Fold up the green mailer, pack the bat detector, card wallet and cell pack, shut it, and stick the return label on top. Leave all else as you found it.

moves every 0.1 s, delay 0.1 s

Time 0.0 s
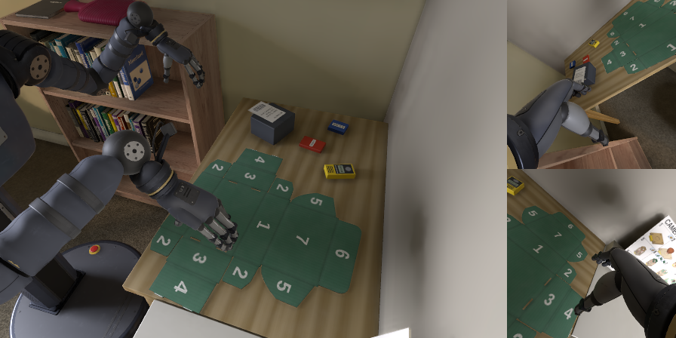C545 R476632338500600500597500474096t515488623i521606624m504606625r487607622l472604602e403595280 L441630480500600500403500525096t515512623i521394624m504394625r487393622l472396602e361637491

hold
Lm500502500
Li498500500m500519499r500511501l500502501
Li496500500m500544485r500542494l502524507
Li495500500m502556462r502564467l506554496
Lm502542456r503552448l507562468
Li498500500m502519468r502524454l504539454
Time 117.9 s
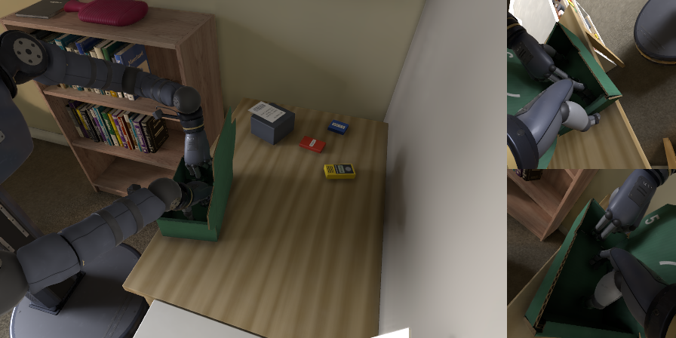C545 R462675381513599498527498596070t512504624i523592625m506587625r491541563l478539557e408606297 L461670419525593528509469595027t516468624i524426625m507427625r490457554l478458551e400631481

Rl501501498 Lt500497499m500504500
Rt503506501i500498501r500501498l500500498
Rt503504501m500501500 Lt499498499i500502500m500502500r500503512l501503509
Rt503503501r500500501l500500501 Lt500487496i499507499m500507498r500502510l501503507
Rr500499502 Lt502477491i499512498m499512496r499501505l501501503
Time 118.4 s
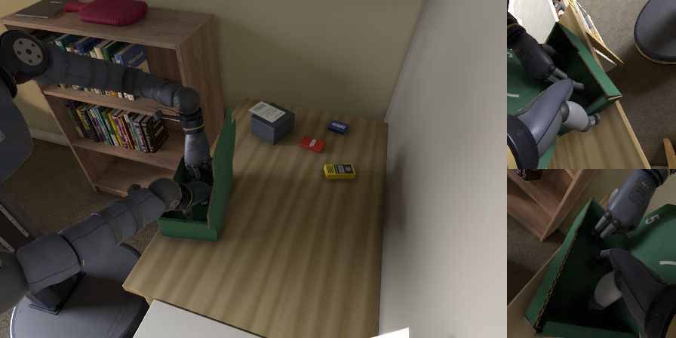C545 R462675381513599498527498596070t512504624i524592625m506586625r490541560l479540555e408606297 L461670419525593527510469595026t516468624i524427625m507428625r491459559l478460555e400631481

Rt503503501m500501500r500499503l500500502 Lt502474489i498513497m499514495r499499498l501499498
Ri500499500l500499502 Li499513497m499514495
Rt503503501r500500502 Lt503475490r500499497l501499498
Lm500510497l500499498
L503503498t503477491i499508498r500499497l500500498
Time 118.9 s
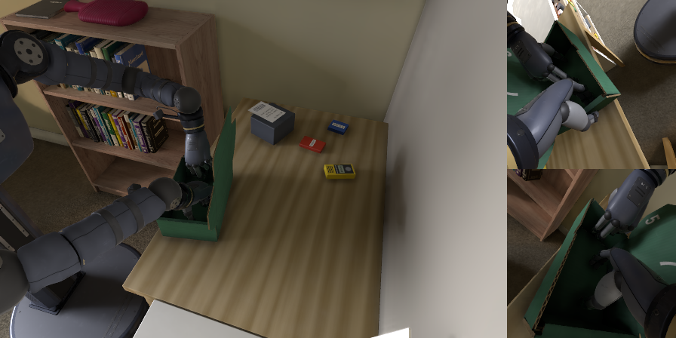C545 R462675382513599498527498596071t512503624i523591625m506587625r490540563l478539557e408606297 L461670420525593528509469595014t516463622i523434624m506435623r490459560l479459555e400631482

L503503498t503477490i499508498m500508498l500500498
Lt503477490i499508498r500499498l500499498
Rl501500501 Li499509498m500509497r500499498
Rt503503501 L503503498t503477490
Rr500500501 Lt503477490i499508498m500508497
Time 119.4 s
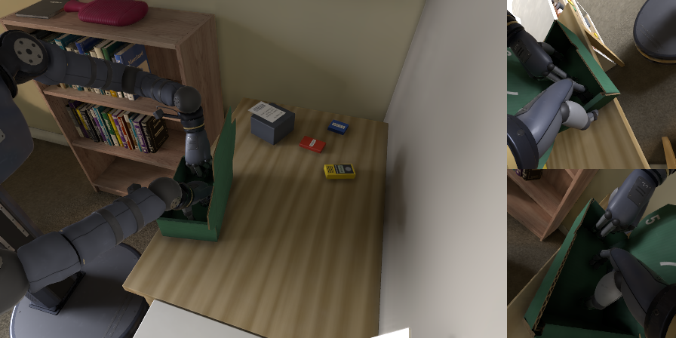C545 R462675382513599498527499596071t512503624i523591625m506587625r490540564l479539558e408606297 L461670420525593528509469595007t516460622i523437624m506438623r490457557l478458551e400630482

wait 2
Rt503505501i500499501r500500499
Rl500500499
Rm500499500r500500498 L502503497499500501500t502480491
Rt503506501i500498501l500501498 L503501498495500503500t502482493i500505499m500505498
Rt503507501r500501498 L504498500490500506500t501484494i500504499
Rm500499500r500501498l500501498 L504496500488499506500t501486495m500504499
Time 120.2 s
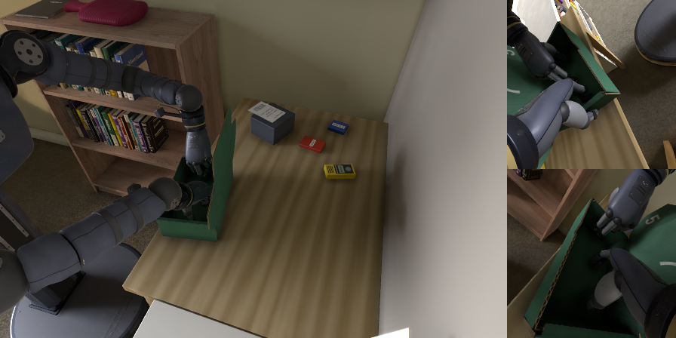C545 R462675382513599498527498596070t512504624i523591625m506586625r490540563l479540557e408606297 L461670421522595524510474596006t516459622i523438624m506438623r490457556l478458551e399630482

Rt503508501i500497501r500501498l500500498 L504496499489499505500i499503499m499503499
Rm500499500r499500498l500500498 L504496499490499505500t501487494
Rr499500498 L504496499490500505500t501484494i499503499m499504499
Rt503508500 L503497500488500505500t501485494m500504499
Rt503509500m500499500r500501498l500501499 L502499501486500505500
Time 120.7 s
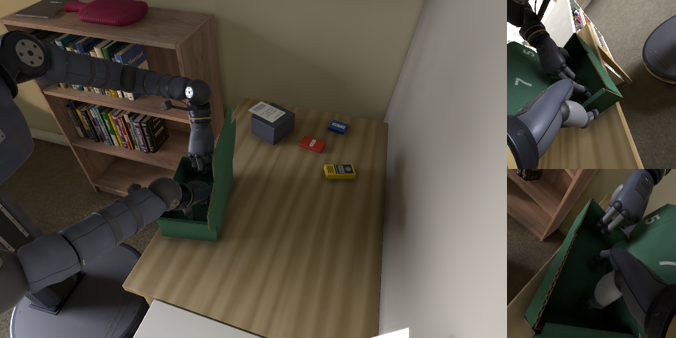C545 R462675381513599498527498596069t512504624i524591625m506586625r490541560l478540554e408606297 L461668421514599505511493599006t516459623i523439624m506439624r490457556l478458551e397630484

L501500501490500503500
Rt503508501
Rt503506501i500497500m500501500
Rt503505501i500498500r500499501l501499501
Rt503504501m500502500r500499502l501499502
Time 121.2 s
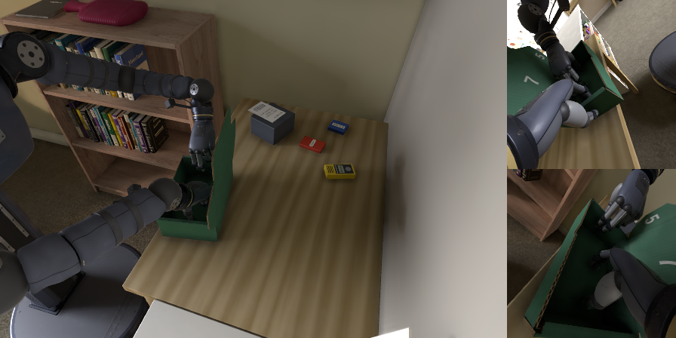C545 R462675381513599498527498596069t512504624i524592625m506585625r490542559l478541554e408606297 L461668421511599494511505599005t515460623i522439624m506439624r490457556l478458551e394631485

Ri500499501r500499503 Lt502487495i500502500
Rt503503501r500500503l500499502 L502503499t502488496i501501500m500503499
Rm500501500l500499502 L502506500t502489496
Rt503505500i500498500m500499500r500500502 L502509501m500502499
Rt503508500i500497500r500500499l501500500 L502512501i499500500
Rt503509501m500498500r500500498l501501498 L502515502t502489496
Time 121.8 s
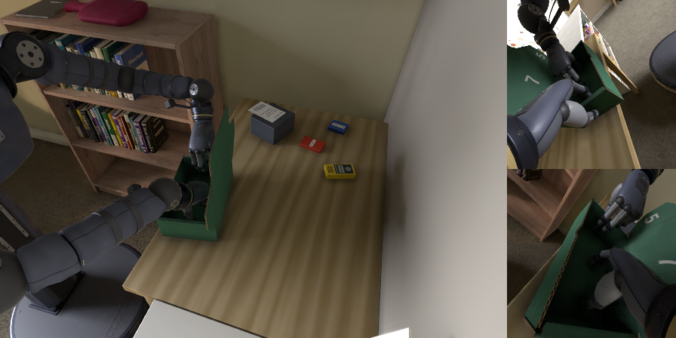C545 R462675381513599498527498596070t512504624i524592625m506587625r490541563l478539557e408606297 L461668421512599494511505599006t515460624i524439624m506439624r490456556l478458551e394631485

Rt503507501m500499500r500500497 L502518502t502490496i500499500
Rt503505501i500496501 L501521503t501491497i500502500m500503499
Rt503504501i500497501m500501500 L501522503i500502500
Rt504503501r500500501l500500501 L501522503
Rt504502501m500502500r500500502 Lm500502499
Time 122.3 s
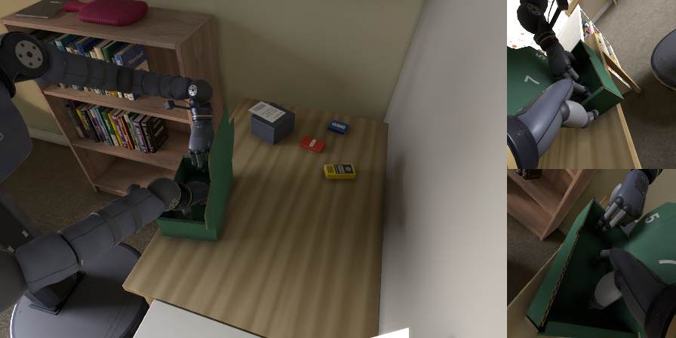C545 R462675381513599498527499596069t511506624i523593625m506586625r490541560l479540555e408606297 L461669421514599493511505599006t515460623i523439624m506439624r490456556l478458551e394632485

Rl500500502
Ri501498501r500500502
Ri501497501 L501523504
Rt504504501m500499500 L501528505
Rt504505501i500496501r500500499 L501533505
Rt504505501m500498500r500500498l500500499 L501534506
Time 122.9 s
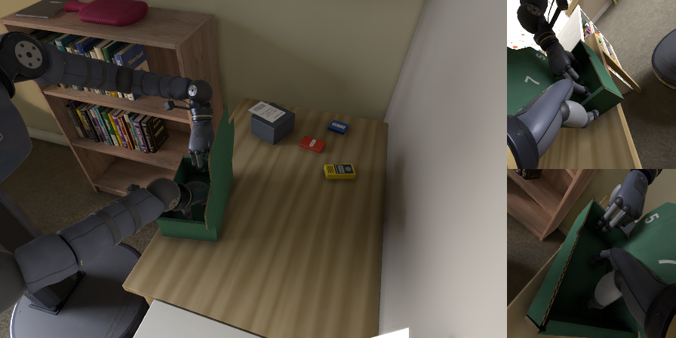C545 R462675381513599498527498596069t511506624i523593625m506587625r490541563l479540557e408606297 L461669421515599493511506599006t515460624i523439624m506439624r490456556l478458551e393632485

Rt504505500i501495500r500500497l500500498
L501533506502499507500
Rr500501498l501500498
Rt504503501i501495501m500501500
R503518498t504507501i501494501m500498500r500500501l501500500 L501532506t500493498
R503500498t504514500i501491501m500495499 L501524504t500498499m500501500
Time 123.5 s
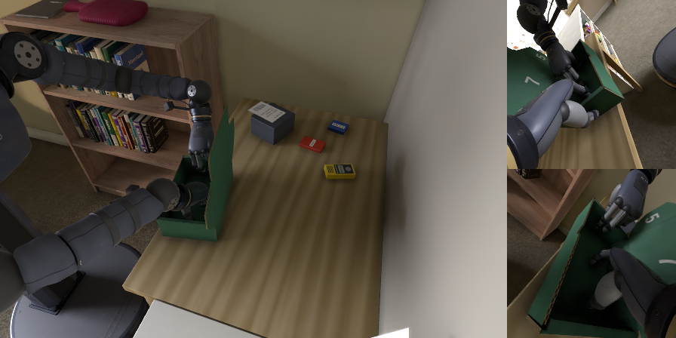C545 R461675381514599498527499596068t511507624i523595625m506586625r490542560l479540554e408606298 L461669421516598493511506599006t516461624i523440624m506440624r490456555l478458551e393632485

R503478498t505521499i500487501m500491499r500500499l500501500e503481492 L501515502t500501500i500499500m500499500
R504457500t503520498i500486501m500491499l500501498 L501505501t500502500i500497500m500497500r500500501
R502449500t502517497i499488499m500490498r500500497 L500497499t500503500i500496500m500496500r500499501
R499462498t501513497i500489498m500490498r499501497l500501498 L500496498t500504500i500495500m500495500
R497480496t499496502i501496500m500497501r500499507l500498506 Lt500509500i500496501m500496501r500502504l501502503
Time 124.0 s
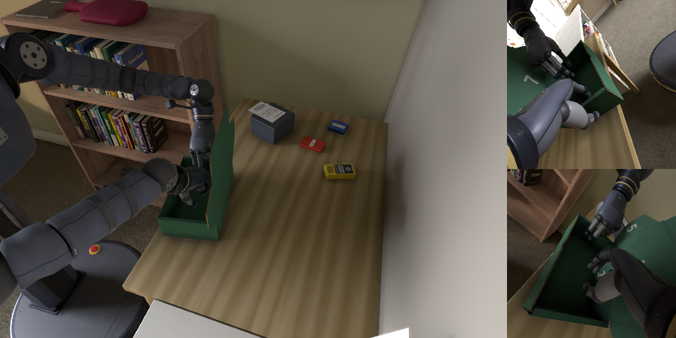C545 R462661380512599497527500596032t516530622i523579626m506575624r490541559l479541553e409597294 L461668421512599494511505599011t515464624i523437624m506437624r490456555l478458551e394631485

Ri501497500m500499502l500498507 Li501498501r500504505l500501503
R500500500500499500500i501498501m500499502 Lt500506500i501499500r500502504l500501504
Ri500496500m500497501 Li501499500m500499501r500501506
Ri500496500 Ll501502504
Ri500498500m500501500 Lr500501504
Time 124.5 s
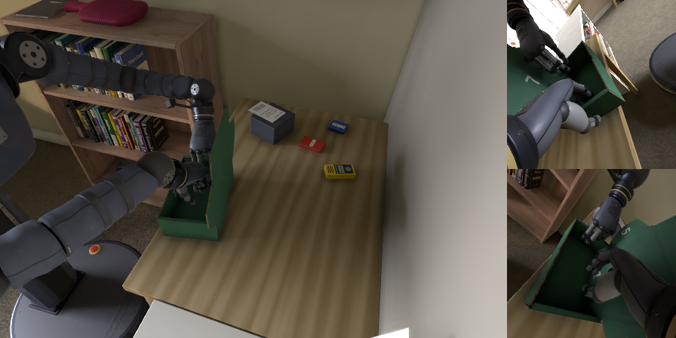C545 R462655379512599497526500597028t515527624i524571625m506569625r490540566l478539560e409594292 L461667420510599494510505599024t515473624i524433625m506433625r490459562l478459556e395631485

R497499495501499500500m500499500 L499499500t500501500r500500502l501501503
R490496483502497500500t501502500m500498500 L497499500r500500502
R484495471503494500500t501508499i499497500m500495499r500500499l501500498 L496500499
R480498465503493501500t501512497i499495499m500494498r500500497l501500497 L497500499500501500500l500500501
R482502467503494501500t500498500i500498500m500501500r500500501l501500500
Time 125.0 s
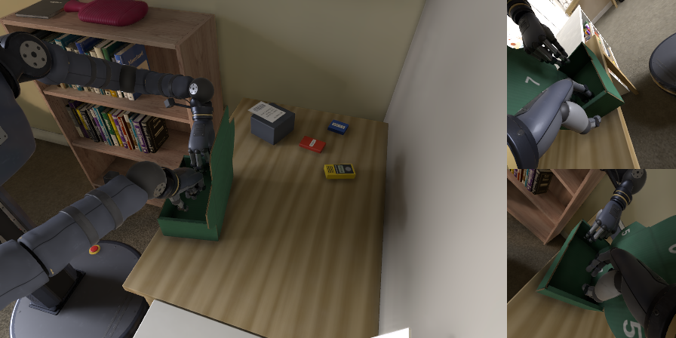C545 R457654371512599501520497598021t515531624i523569625m506566625r490540565l479539559e405595284 L460667420510599494511505599026t515473624i524433625m506433625r490460566l479461559e394631485

R489507479502496500500l500500502
R494516491l500500502e494508493
R498531498500499501500e498514502
R500539499e499520506 L500501500
R500526500e499514504
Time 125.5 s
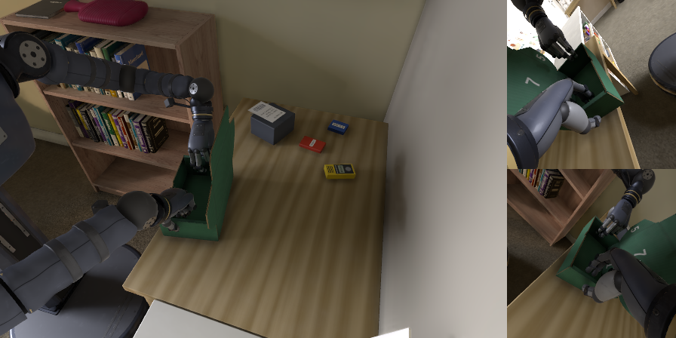C545 R453661363511599504515495599025t515527624i524567625m506567625r490540566l479539560e399600275 L460667420510599494511505599026t515473624i524433625m506433625r490460566l479461560e394631485

hold
hold
hold
hold
hold
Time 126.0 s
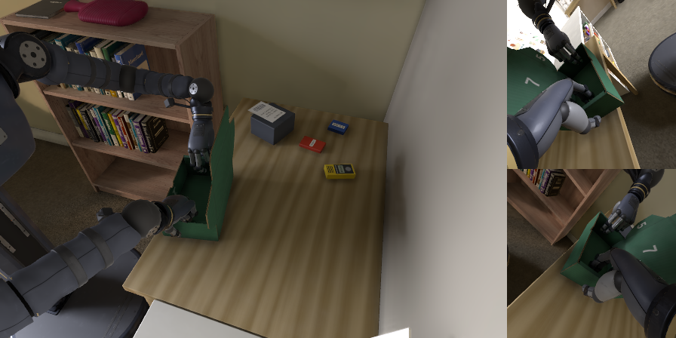C545 R453667363511599504515495599025t515527624i524567625m506567625r490540566l479539560e399604276 L460667420510599494511505599026t515473624i524433625m506433625r490460566l479461560e394631485

R498499499 L498500500
R497498499 L497499500
hold
R499500500
hold
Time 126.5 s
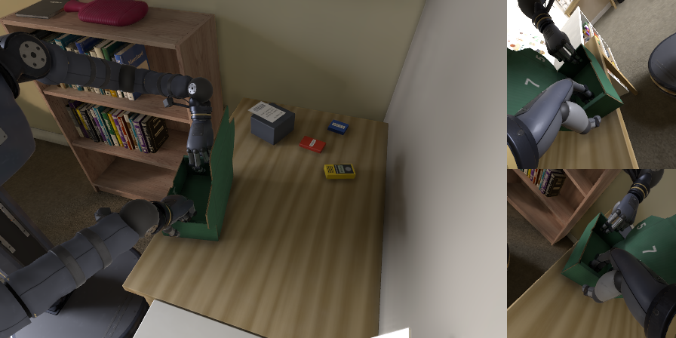C545 R452667363511599504515495599025t515527624i524567625m506567625r490540566l479539560e399604275 L459667420510599494511505599026t515473624i524433625m506433625r490460566l479461560e394631486

hold
R502501500t500505500i500496500m500495500 L501501500t500496500i500504500m500505500
R503502500500499499500 L502502500500499501500
R502502501i500495500m500495500 L502502500i500504500m500505500
R501501501500500500500t500504500i500495500m500495500 L501501500500500500500t500497500i500504500m500505500
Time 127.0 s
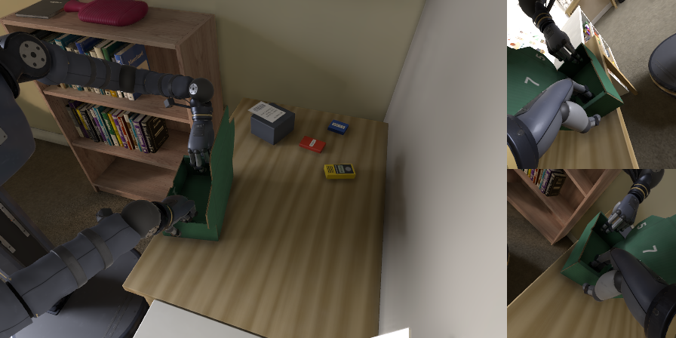C545 R453667363512599504514495599018t515531624i524564625m506563625r490540566l479539560e399604276 L460667420509599494510505599019t515470624i524436625m506437625r490460566l479461560e394631485

Rt500503500i500495500m500495500 Lt500497500i500504500m500505500
R500498499t500503500i500495500m500495500 L500498499i500504500m500505500
R499491496t500504500i500495500m500495500 L500491496t500497500i500505500m500505500
R499484491500501500500i500495500m500495500 L501484491500501500500t500497500i500504500m500505500
R499480478500502500500t500499500m500500499 L503480478500502500500t500497500i500505500m500501499
